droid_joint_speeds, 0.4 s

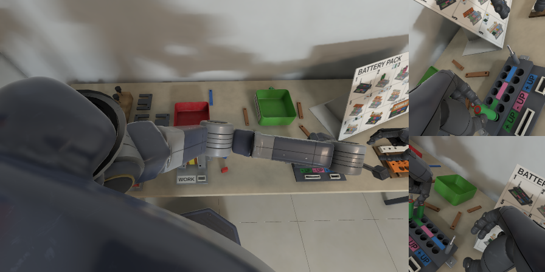R joints 37 68 -50 24 98 -85 -76, 615 -303 992, -8 33 -94, 55 80 23, 40, tips 15 19 125, 24 74 126, 6 74 125, -10 40 66, -21 39 60. L joints -22 51 -55 63 4 -85 73, 508 -149 945, 0 0 -100, -100 -8 0, 5, tips 15 -33 124, 16 -60 125, 7 -45 63, -10 -43 56, -22 -42 51. Torso joints 682. Base. Head 34 60. Camera 90 35 1526, 41 27 -87, 55 -83 0

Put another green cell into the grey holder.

[0.00, 0.00, 0.00, -0.01, 0.00, 0.00, -0.01, 0.59, 0.000, 0.000, 0.000, 0.000, 0.000, 0.000, 0.000, 0.000, 0.000, 0.000, 0.000, 0.000, 0.000, 0.000, 0.000, 0.02, 0.01, -0.06, -0.01, 0.04, 0.02, 0.03, 1.00, 0.000, 0.000, 0.000, 0.000, 0.000, 0.000, 0.000, 0.000, 0.000, 0.000, 0.000, 0.000, 0.000, 0.000, 0.000, 0.003, 0.000, 0.000, 0.000, 0.00, 0.00]
